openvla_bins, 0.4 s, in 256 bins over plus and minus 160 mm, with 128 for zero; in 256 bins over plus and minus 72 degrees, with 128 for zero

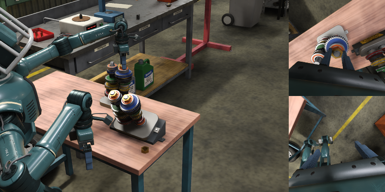R -196 199 1271, 2 89 46, 32 43 -84, 110. L -106 -154 1918, 2 89 46, 23 44 -87, 31. Base. Camera 985, -2 -89 -46

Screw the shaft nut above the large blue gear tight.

128 128 128 128 128 128 255 128 128 128 131 200 166 54 128 128 128
